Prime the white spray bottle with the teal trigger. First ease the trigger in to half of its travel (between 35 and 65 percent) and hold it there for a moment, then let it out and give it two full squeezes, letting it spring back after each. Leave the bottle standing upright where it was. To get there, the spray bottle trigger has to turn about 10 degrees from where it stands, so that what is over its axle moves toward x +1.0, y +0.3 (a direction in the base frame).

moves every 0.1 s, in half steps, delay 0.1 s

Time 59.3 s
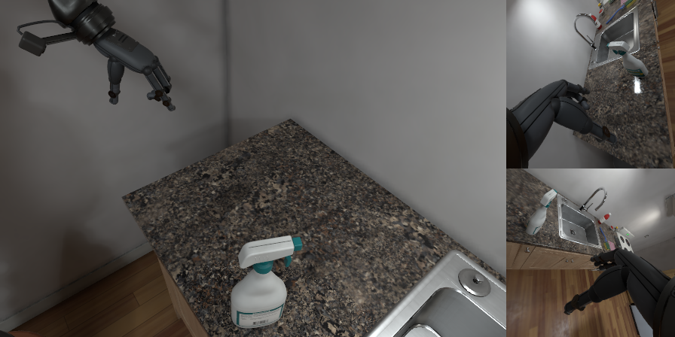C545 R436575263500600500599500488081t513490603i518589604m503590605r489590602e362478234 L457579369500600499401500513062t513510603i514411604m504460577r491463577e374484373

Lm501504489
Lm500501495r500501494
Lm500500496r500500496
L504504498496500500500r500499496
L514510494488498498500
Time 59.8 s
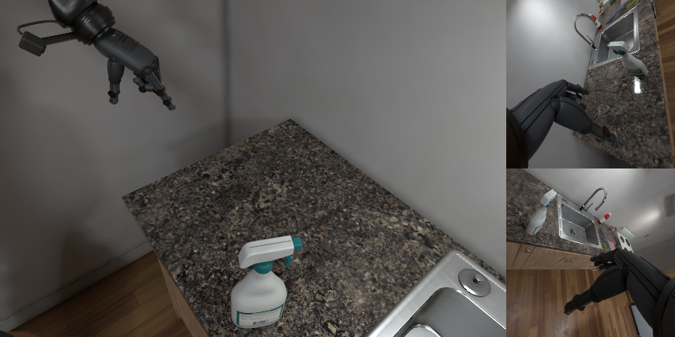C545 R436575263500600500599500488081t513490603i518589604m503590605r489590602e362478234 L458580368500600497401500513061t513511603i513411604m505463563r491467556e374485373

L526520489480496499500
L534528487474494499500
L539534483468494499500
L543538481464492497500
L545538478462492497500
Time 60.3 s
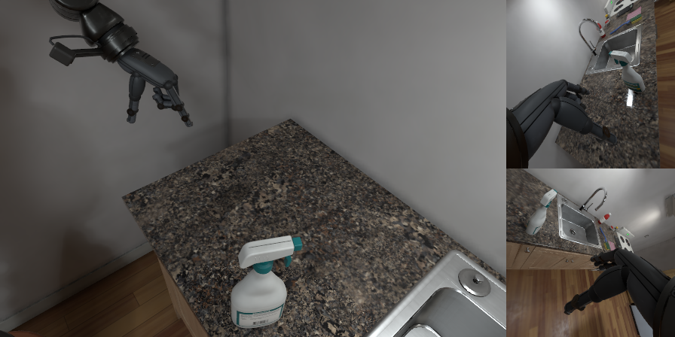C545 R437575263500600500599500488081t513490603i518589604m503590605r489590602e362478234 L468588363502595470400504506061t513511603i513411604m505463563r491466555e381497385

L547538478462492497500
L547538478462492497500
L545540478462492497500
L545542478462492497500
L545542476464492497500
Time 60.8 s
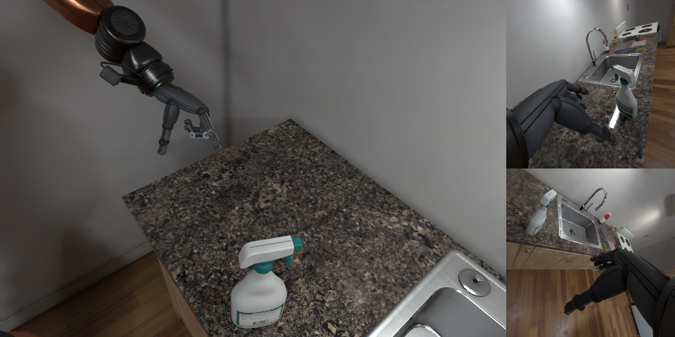C545 R437575263500600500599500488081t513490603i518589604m503590605r489590602e362478234 L481598356507579439400506497061t513511603i513411604m505463563r491466555e389522397

L543540477464492497500
L543540475462492497500
L545540474462492497500
L545542472462492497500
L545540472464492497500
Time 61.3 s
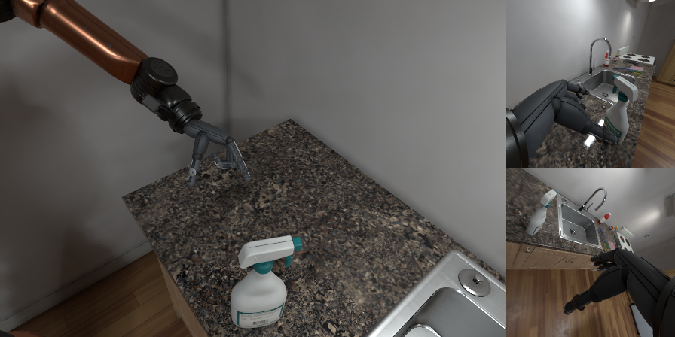C545 R437575263500600500599500488081t513490603i518589604m503590605r489590602e362478234 L492607349512555418401506489061t513511603i513411604m505463563r491466555e395549398

L543540473464490497500
L543540469462490497500
L543540469462492497500
L541538469464492497500
L537532469468492497500
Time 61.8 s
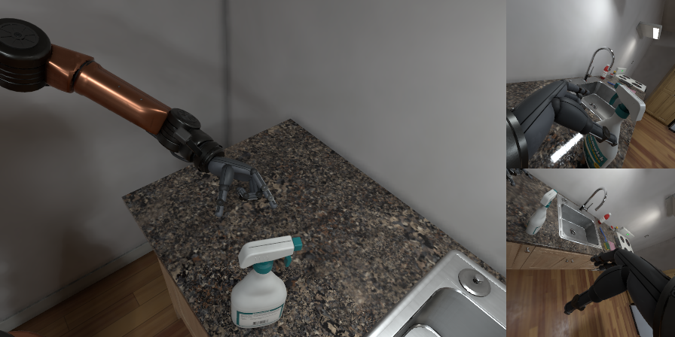C545 R437575263500600500599500488081t513490603i518589604m503590605r489590602e362478234 L504617341520524405402502480061t513511603i513411604m505463563r491466555e402575385

L527524471474494499500
L517516475482496499500
R498498500 L509508484488496498500
hold
L500500500
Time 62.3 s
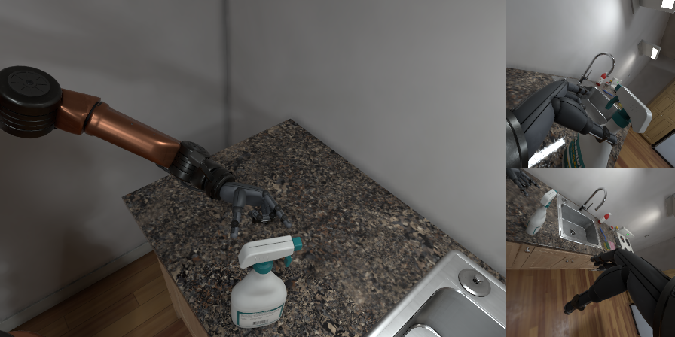C545 R437575263500600500599500488081t513490603i518589604m503590605r489590602e362478234 L509620335524509403403500476061t513511603i513411604m505463563r491466555e406584373

hold
hold
L502500492
L507500478500502500500
L511502464
L512502454500502500500
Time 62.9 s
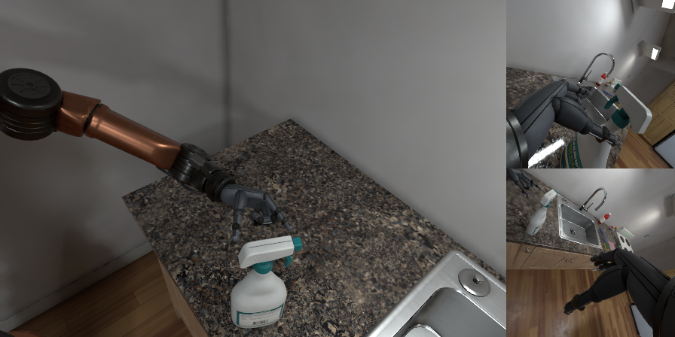C545 R436575263500600500599500488081t513490603i518589604m503590605r489590602e362478234 L510621332523509403403500477061t513511603i513411604m505463563r491466555e408584369

L512500454500502500500
L509500458t500499500i500501500
L507500468t500495501i500504501
L503500474t500495501i500508501
L501500484t500492501i500508501
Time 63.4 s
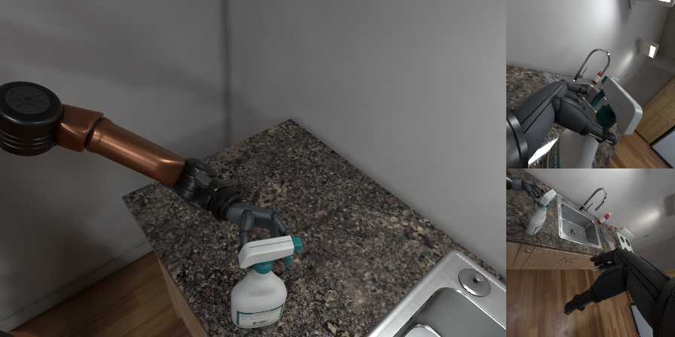C545 R437575263500600500599500488081t513490603i518589604m503590605r489590602e362478234 L513621321522509403402500478055t513507604i513416605m505463563r491466555e410585362

Lt500493500i500507500
L500498500i500506500
L500498500t500495500i500506500
Lt500494500i500506500
Lt500494500i500506500
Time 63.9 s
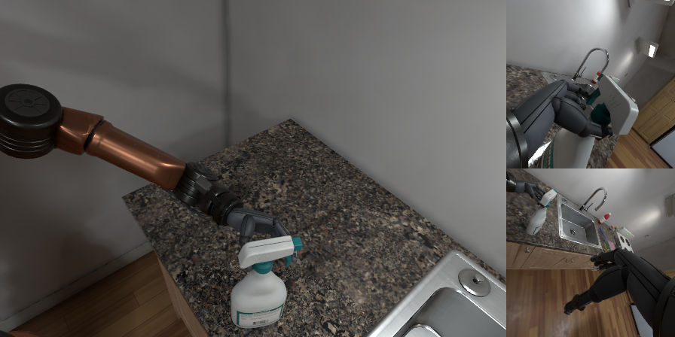C545 R437575263500600500599500488081t513490603i518589604m503590605r489590602e362478234 L513621320522509403402500478040t513498604i513426605m505463563r491466555e410585362

Lt500497500i500503500
Lt500493501i500507501m500500498r500500499
Lm500500497r500500497
Lt500492500i500508500
Lt500492500m500500497
Lr500500498
Lm500500497r500500498
hold
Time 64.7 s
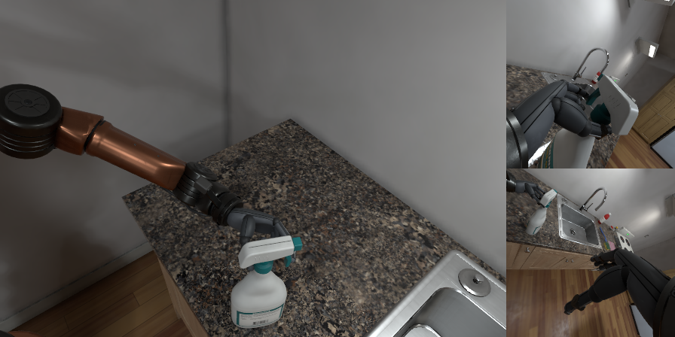C545 R437575263500600500599500488081t513490603i518589604m503590605r489590602e362478234 L513621320522509403402500478040t513497604i512427605m505463558r491466552e410585362

L498500500500500502500t500488500i501511500m500500497r500499498
Lt500487500i501512499r500499498
L498500500500500502500i501513499m500500498r500499498
Lt500487500m500499498r500499498
L498498500i501510500
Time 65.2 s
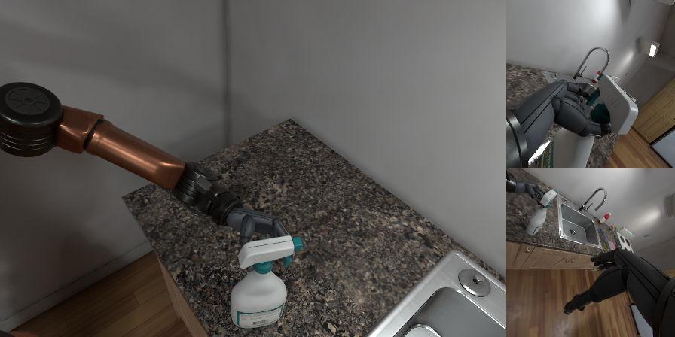C545 R437575263500600500599500488081t513490603i518589604m503590605r489590602e362478234 L513621320522509403402499478037t513496604i513430605m505463555r491465549e410585363

hold
hold
hold
hold
L500500500500500502500t500487500i501513499m500500499r500499499
L498500500t500486500i501514499
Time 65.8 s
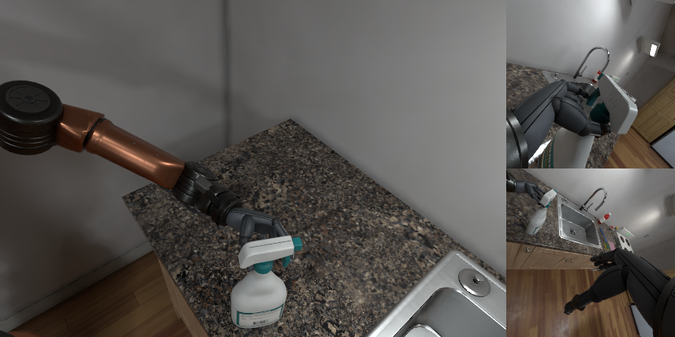C545 R437575263500600500599500488081t513490603i518589604m503590605r489590602e362478234 L512621320522509403402498478037t513495605i513429605m505462553r491464547e410584364

hold
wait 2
Lt500486499
Li501513499
hold
hold
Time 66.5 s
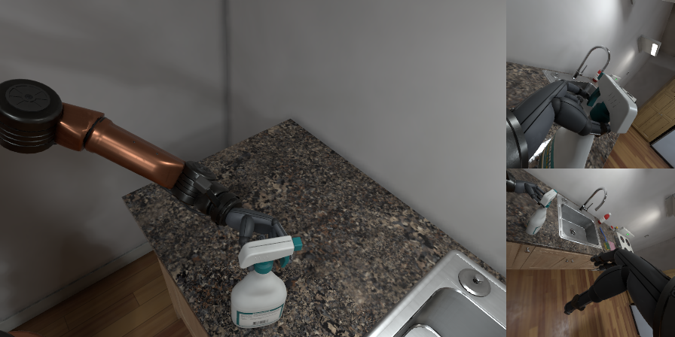C545 R437575263500600500599500488081t513490603i518589604m503590605r489590602e362478234 L512621320522509403402497478035t513494605i512431605m505462553r491463547e410584364

hold
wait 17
Lt500493500i501506500
L500498500t500501500i500501500
L502498500500500498500t500502500i500498500
L502498500500502496500t500503500i500498500
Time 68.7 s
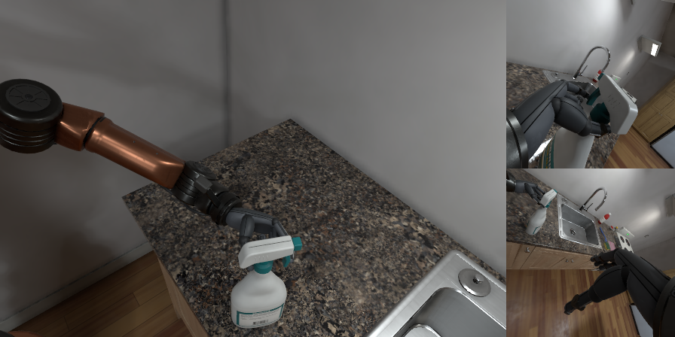C545 R437575263500600500599500488081t513490603i518589604m503590605r489590602e362478234 L513621320522509403402498478041t512498605i513426605m505462553r491463547e410584364

Lt501508500i500491500m500501502r500501502
L500500500500500498500t501509500i500490500m500501506r500501504
Lt500505500i500493500m500502506r500501504
Lt500496500i500503500m500500507r500502507
Lt500496500i500504500
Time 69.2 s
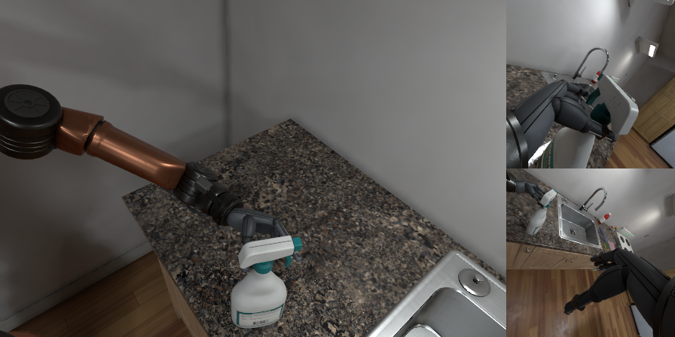C545 R437575263500600500599500488081t513490603i518589604m503590605r489590602e362478234 L513621320521509403402500479049t513503605i512420606m505464560r491466553e411585361

Lt500497500m500499503
Lt500497499i500503499
Lt500496500i500504500
Lt500496500i500504500
Lt500495500i500505500
Lt500501500
Lt500501500i501500500
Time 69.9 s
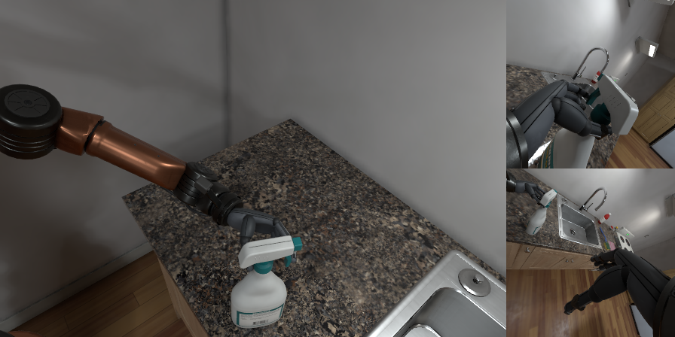C545 R437575263500600500599500488081t513490603i518589604m503590605r489590602e362478234 L513621320521509403402500478041t513498605i513427605m505463562r491466555e411585361

Lt500496500i500504500
Lt500492500i500507500m500500497r500500498
hold
Lt500492500i501508500r500500497
Lm500500497
Lr500500498
Lm500500497r500500498
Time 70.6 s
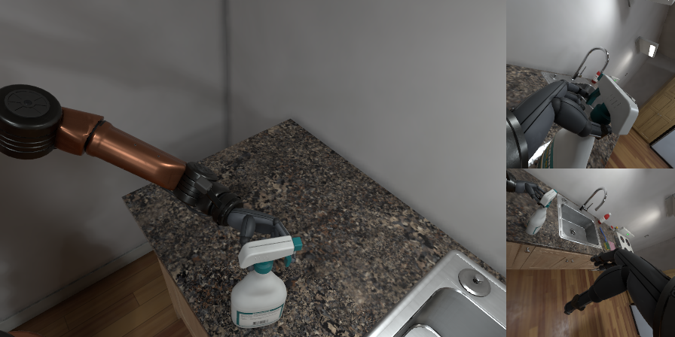C545 R437575263500600500599500488081t513490603i518589604m503590605r489590602e362478234 L513621320521509403402500478040t513497604i513427605m505463558r491466552e411585361

hold
Lm500500498r500500498
hold
L498498502
Lm500500499r500499499
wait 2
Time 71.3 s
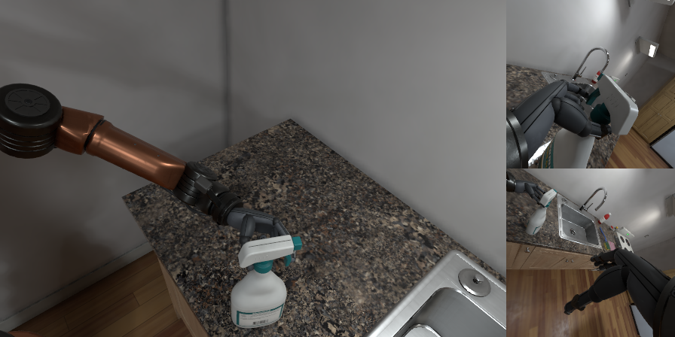C545 R437575263500600500599500488081t513490603i518589604m503590605r489590602e362478234 L513621320522509403402500478040t513497604i513427605m505463555r491466549e410585362

L496498498500500504500t500485500i501515499r500499500
L490500498498500510500t501474498i502526497
L488500500498500510500t502469496i503531494r500499499
L490498500500500506500t502471495m500499499
L494498500t502468492i503528491
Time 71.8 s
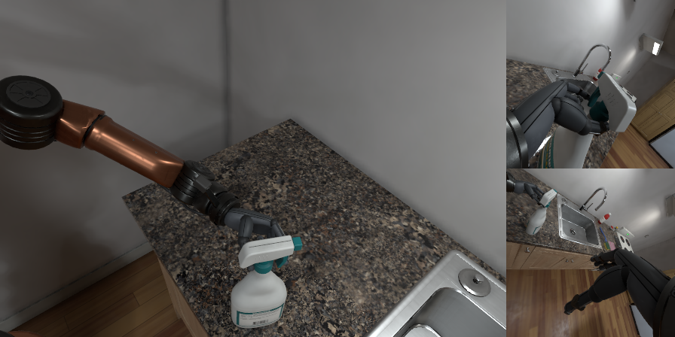C545 R437575263500600500599500488081t513490603i518589604m503590605r489590602e362478234 L511621320521509403403494478029t513490605i513435605m505463554r491464548e409583368

Li503529491r500500499
L498498500
Lt503470492
Lt502478495i503522494m500500499r500499499
Lt501487498i502514498
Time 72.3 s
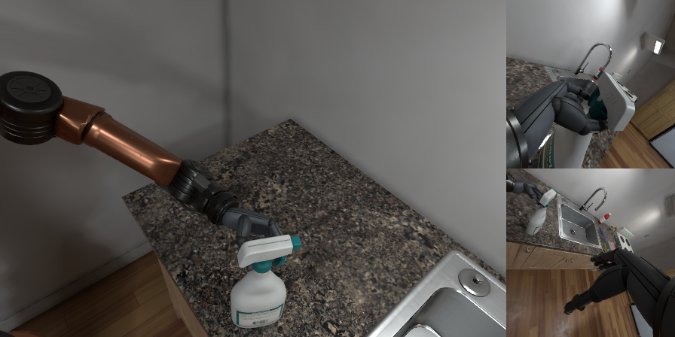C545 R437575263500600500599500488081t513490603i518589604m503590605r489590602e362478234 L511621320521510403403493478028t512489605i512434605m505462553r491464547e409583368

Lt501490499i502510499
L502498500500500498500t500496500i500504500r500501500
L504498500500500494500t500501500i499500500m500500501r500501501
L506498500500500494500t500501500i499500500
L506498500502500494500t500501500i500501500
L504498500502500494500t501510500i501491500m500501504r500501504
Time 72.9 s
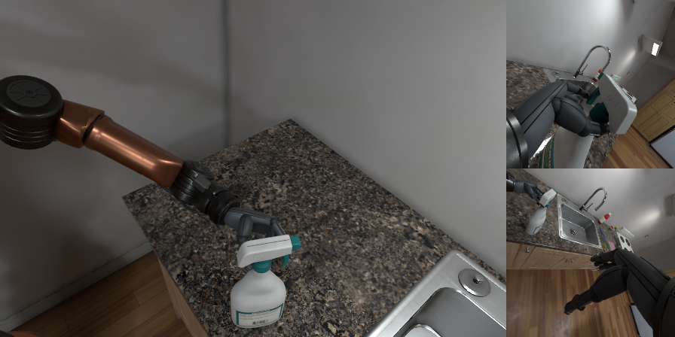C545 R437575263500600500599500488081t513490603i518589604m503590605r489590602e362478234 L512621320522509403402498478040t512496604i512426605m505462553r491464547e410584365

L504498502t501511499i501489499m500501506r500502505
L502498502500500498500m500501506r500502505
L500500500t500502500i500498500m500500505r500501504
Lt500498500i500502500r500500503
Lt500492501i500507501m500500502
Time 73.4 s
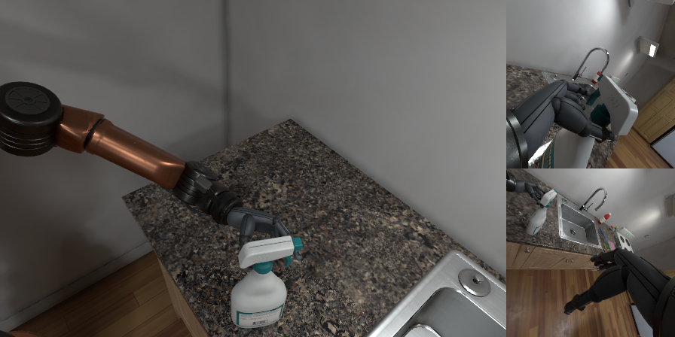C545 R437575263500600500599500488081t513490603i518589604m503590605r489590602e362478234 L513621320522509403402500478054t512506604i512416605m505463561r491467554e410585363

Lt500494500i500506500
Lt500495500i500505500r500500501
Lt500495500i500504500
Lt500495500i500505500
Lt500499500i500505500
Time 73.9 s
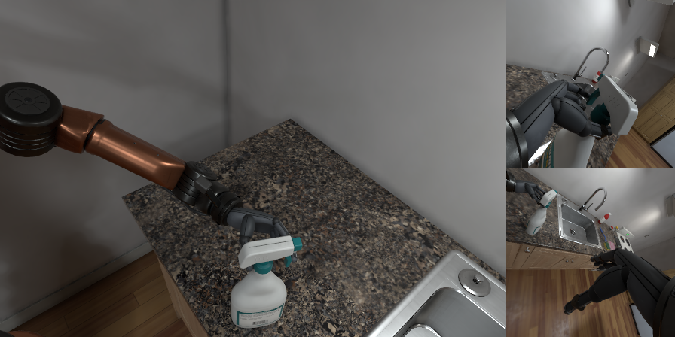C545 R437575263500600500599500488081t513490603i518589604m503590605r489590602e362478234 L513621320522509403402500478041t513498604i513425605m505463562r491466556e410585363

Li500501500
Lt500495500i500504500r500500499
Lt500491500i500507500m500500497r500500497
hold
Lt500491500i501507500
Lm500500497r500500498
Lr500500498
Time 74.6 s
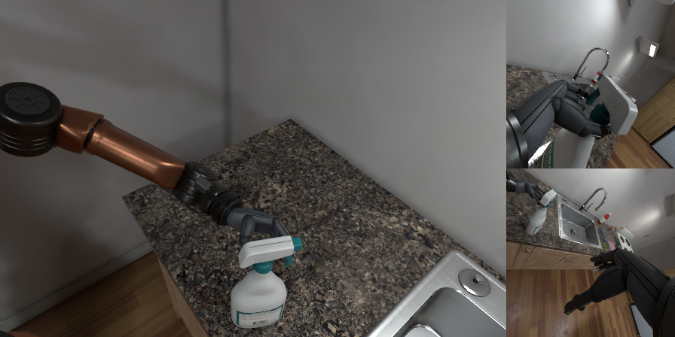C545 R437575263500600500599500488081t513490603i518589604m503590605r489590602e362478234 L513621320522509403402500478039t513497604i512426605m505463559r491466553e410585363

Lt500488500i500510500m500500497r500500498
L496500500498500504500t501479499i501520499r500499498
L492500498498500508500t502468495i503530495m500500498
L490500500498500508500t502468495i503529495m500499498r500499498
L490500500500500506500t502467492i504528492r500499498
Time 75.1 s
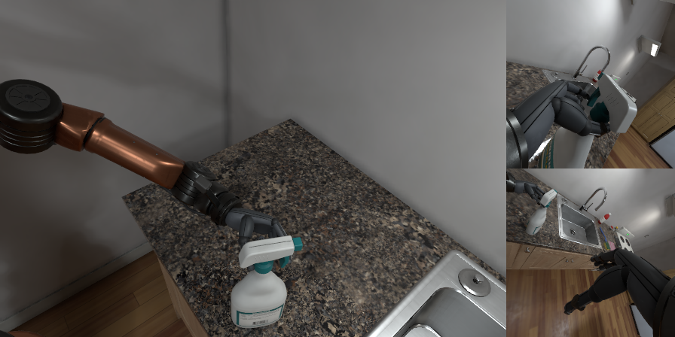C545 R437575263500600500599500488081t513490603i518589604m503590605r489590602e362478234 L511621320521509403403495478029t513490605i513434605m505463555r491465550e409584366

L494498498500500504500t502468491i504529491m500499498
L496498498t502469492r500499498
hold
hold
hold
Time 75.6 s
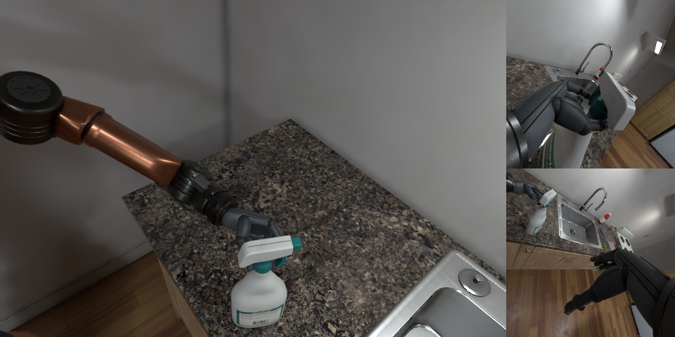C545 R437575263500600500599500488081t513490603i518589604m503590605r489590602e362478234 L511622320521509403403493478028t513488605i515434606m505462553r491464547e409583369

hold
hold
L498496500
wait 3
L502496500500502496500t501484497i500516497
L506494500502502494500t501500500i500501500
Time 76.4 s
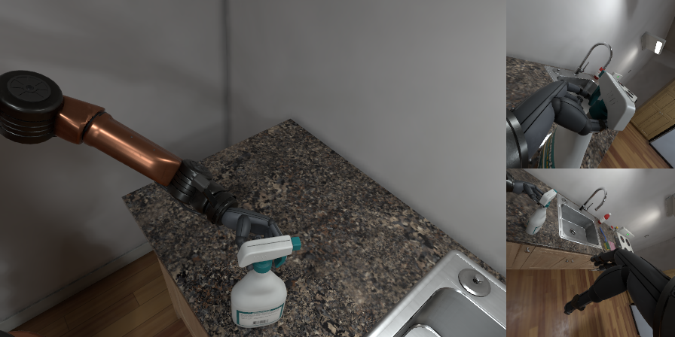C545 R437575263500600500599500488081t513490603i518589604m503590605r489590602e362478234 L511621320521509403403493478028t513489605i514433606m505462553r491464547e409583368

L506494500502500492500t500502500i501498500
L506496500500500492500t501503500i502497500
L504498500500500494500t501506500i501496500m500501502r500501502
L504498502502500496500t502514499i500488499m500501505r500502505
L502498504t501517497i499486498m500502506r500502506
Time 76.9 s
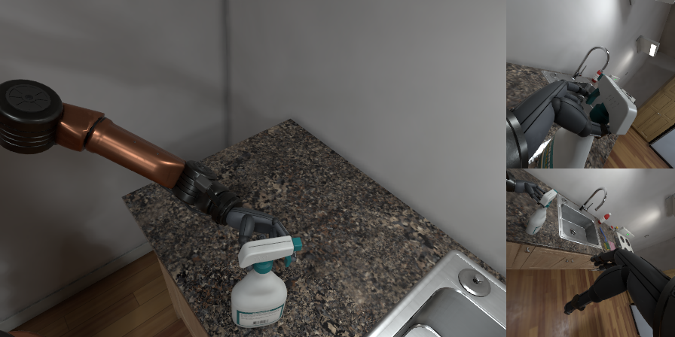C545 R437575263500600500599500488081t513490603i518589604m503590605r489590602e362478234 L513620320521509403402499479052t513505604i514417605m505463556r491466550e410584363

L498500506500500498500t500511498i499488497m500501506r500501505
L495500518t499503499i499496499m500500504r500500504
L493500532m500499503
L486498553
L478492569
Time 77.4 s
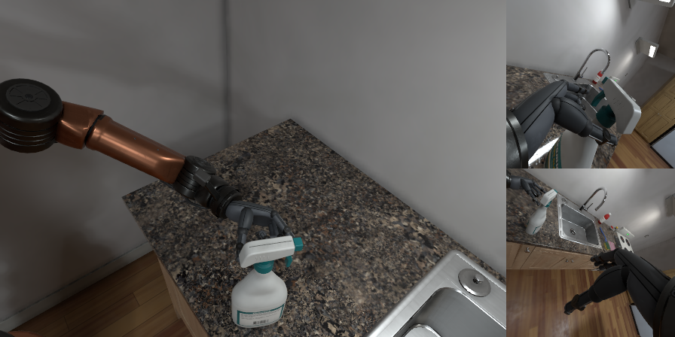C545 R437575263500600500599500488081t513490603i518589604m503590605r489590602e362478234 L511621327521509403402500479062t513511603i513410603m505463562r491466555e409584367

L471482575i500501500
L464476569
L466474553
L471476537
L485486519
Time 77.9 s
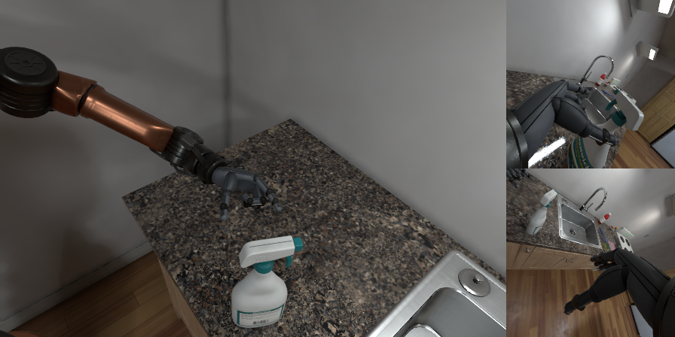C545 R436575263500600500599500488081t513490603i518589604m503590605r489590602e362478234 L502615344522509403402500478061t512511603i513411604m505463562r491466555e401579385

hold
L500498498
hold
hold
hold
hold
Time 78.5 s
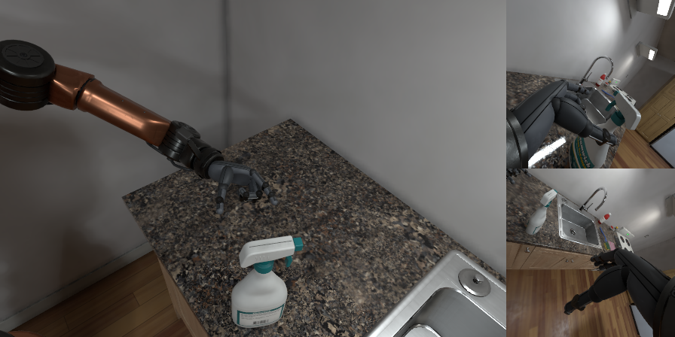C545 R437575263500600500599500488081t513490603i518589604m503590605r489590602e362478234 L502614344521509403402500479061t512511603i513411604m505463562r491466555e400578386

L500500500
L500502500
hold
L500500500
hold
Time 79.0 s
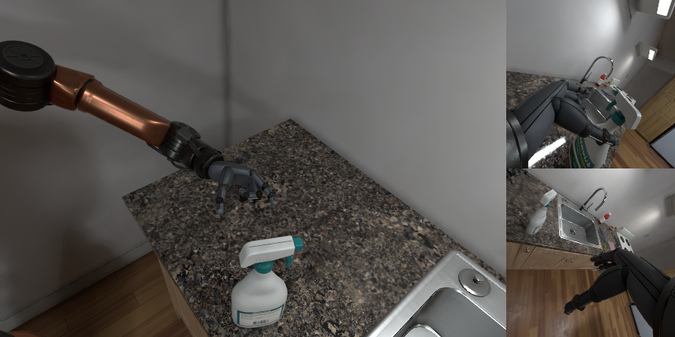C545 R437575263500600500599500488081t513490603i518589604m503590605r489590602e362478234 L502615344521509403402500479061t512511603i513411604m505463562r491466555e400578386

hold
hold
hold
hold
hold
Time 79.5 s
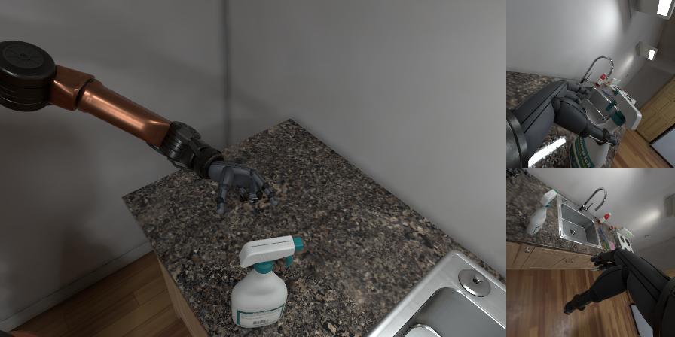C545 R437575263500600500599500488081t513490603i518589604m503590605r489590602e362478234 L502615344521509403402500479061t512511603i513411604m505463562r491466555e400578386

hold
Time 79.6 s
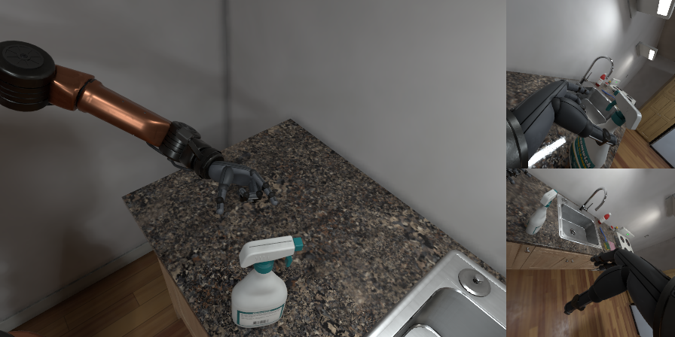C545 R437575263500600500599500488081t513490603i518589604m503590605r489590602e362478234 L502615344521509403402500479061t512511603i513411604m505463562r491466555e400578386

hold
hold
hold
hold
hold
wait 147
done
